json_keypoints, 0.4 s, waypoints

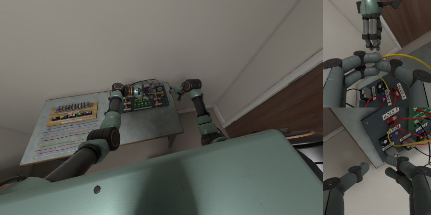R 600 -217 170, 51 21 -83, 29 87 40, 26, tips 0 -22 146, 12 21 147, -12 21 146. L 585 -71 232, 0 -95 -31, -77 20 -61, 0, tips 0 6 130, 12 -3 130, -12 -3 131. Base. Camera 122 -7 812, 49 -12 -86, -22 -98 1
{"right": {"points": [538.4, -241.6, 270.3, 593.3, -236.6, 161.3, 606.9, -196.8, 179.5], "thumb": [0.0, -21.9, 145.5], "index": [11.5, 21.2, 146.9], "middle": [-11.5, 21.0, 146.5]}, "left": {"points": [585.3, 43.7, 269.1, 577.8, -68.6, 226.4, 593.1, -72.5, 238.5], "thumb": [0.0, 5.5, 129.8], "index": [11.5, -2.5, 130.4], "middle": [-11.5, -2.7, 130.8]}, "base": [0.0, 0.0, 0.000]}

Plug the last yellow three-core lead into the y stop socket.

{"right": {"points": [537.1, -248.7, 269.1, 592.1, -243.2, 160.2, 605.7, -203.3, 178.8], "thumb": [0.0, -22.0, 145.5], "index": [11.5, 20.6, 146.8], "middle": [-11.5, 21.1, 146.4]}, "left": {"points": [584.0, 36.5, 269.9, 576.4, -75.6, 226.7, 591.8, -79.5, 238.9], "thumb": [0.0, -8.8, 118.4], "index": [11.5, 9.2, 122.5], "middle": [-11.5, 9.2, 121.8]}, "base": [-0.2, -1.3, -0.001]}
